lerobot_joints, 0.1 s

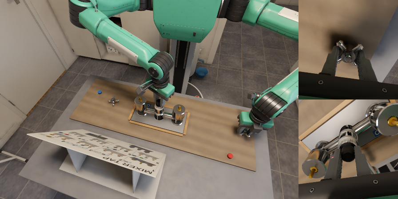R joints 104 16 -107 92 -77 77 97, 582 -2 139, 0 0 -100, -41 -91 0, 23. L joints 88 63 -102 102 -94 77 -134, 563 386 31, 0 0 -100, -11 99 0, 32. Torso joints 659. Base. Camera 993 107 730, -56 -21 -80, -30 95 -4
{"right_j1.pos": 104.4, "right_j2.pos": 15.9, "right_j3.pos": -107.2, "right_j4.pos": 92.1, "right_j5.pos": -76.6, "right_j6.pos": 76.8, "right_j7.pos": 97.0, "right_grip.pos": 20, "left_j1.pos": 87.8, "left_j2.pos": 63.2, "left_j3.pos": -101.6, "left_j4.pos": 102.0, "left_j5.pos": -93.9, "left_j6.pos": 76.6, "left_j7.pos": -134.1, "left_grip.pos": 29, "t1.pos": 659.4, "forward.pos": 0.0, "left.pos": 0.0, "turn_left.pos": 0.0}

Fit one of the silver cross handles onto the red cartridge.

{"right_j1.pos": 104.4, "right_j2.pos": 15.9, "right_j3.pos": -107.2, "right_j4.pos": 91.9, "right_j5.pos": -76.5, "right_j6.pos": 76.9, "right_j7.pos": 96.8, "right_grip.pos": 32, "left_j1.pos": 87.7, "left_j2.pos": 63.2, "left_j3.pos": -101.7, "left_j4.pos": 102.0, "left_j5.pos": -94.0, "left_j6.pos": 76.6, "left_j7.pos": -134.1, "left_grip.pos": 20, "t1.pos": 659.4, "forward.pos": 0.0, "left.pos": 0.0, "turn_left.pos": 0.0}
